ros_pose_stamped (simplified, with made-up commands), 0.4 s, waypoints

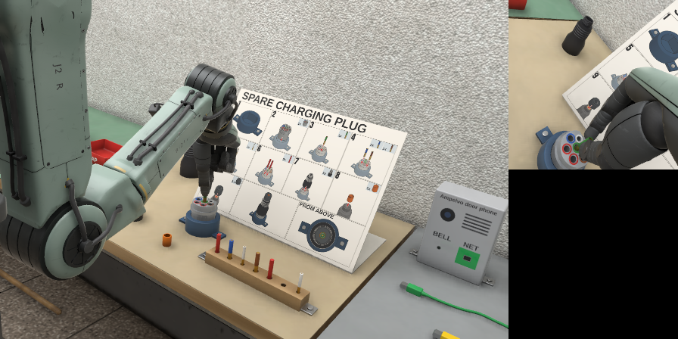R 520 24 104, 0 0 -100, 97 26 0, 0, tips 20 46 148, 22 68 150, 8 54 75, -14 52 67. Camera -284 -412 504, 86 36 -36, 42 -90 12
pose: {position: {x: 0.5205, y: 0.0237, z: 0.1042}, orientation: {x: -0.609, y: -0.793, z: -0.001, w: 0.001}}
gripper: {position: 0.0000}
thumb: {thumb_x: 0.0198, thumb_y: 0.0456, thumb_z: 0.1485}
index: {index_x: 0.0217, index_y: 0.0678, index_z: 0.1499}
middle: {middle_x: 0.0082, middle_y: 0.0542, middle_z: 0.0755}
ring: {ring_x: -0.0135, ring_y: 0.0519, ring_z: 0.0674}

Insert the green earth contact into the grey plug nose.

pose: {position: {x: 0.5199, y: 0.0239, z: 0.0937}, orientation: {x: -0.609, y: -0.793, z: -0.001, w: 0.001}}
thumb: {thumb_x: 0.0214, thumb_y: 0.0540, thumb_z: 0.1461}
index: {index_x: 0.0226, index_y: 0.0596, index_z: 0.1473}
middle: {middle_x: 0.0082, middle_y: 0.0542, middle_z: 0.0754}
ring: {ring_x: -0.0135, ring_y: 0.0520, ring_z: 0.0674}
